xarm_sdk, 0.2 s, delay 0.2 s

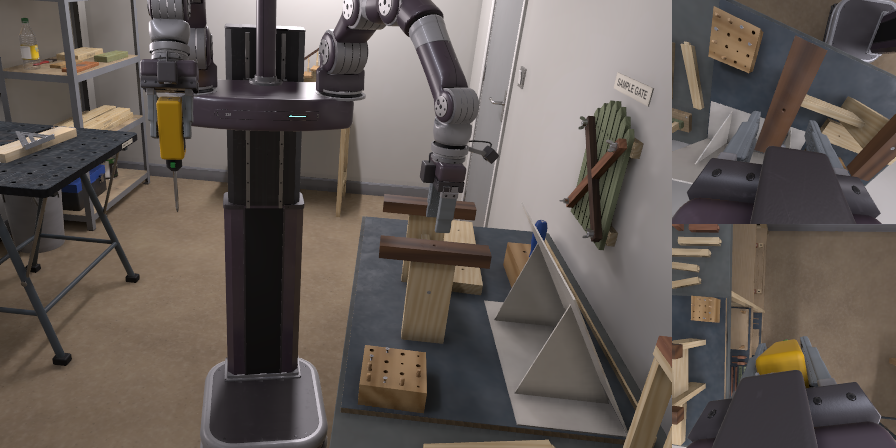R 495 -186 1289, 38 0 -92, -1 -100 -1, 46. L 538 320 1134, 0 -2 -100, -100 7 0, 66. Base. Camera 1531 -53 1572, -90 15 -41, 14 99 6
right.set_servo_cartesian([494.9, -186.2, 1289.4, -179.6, -22.5, -0.5])
right.set_gripper_position(416)
left.set_servo_cartesian([537.6, 320.5, 1134.3, -179.9, -1.1, -93.8])
left.set_gripper_position(592)
base.move(0.0, 0.0, 0.0)

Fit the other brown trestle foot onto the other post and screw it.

right.set_servo_cartesian([494.1, -186.3, 1290.4, -179.6, -22.5, -0.5])
right.set_gripper_position(328)
left.set_servo_cartesian([535.8, 320.6, 1134.4, -179.9, -1.1, -93.9])
base.move(0.1, -0.1, 0.0)
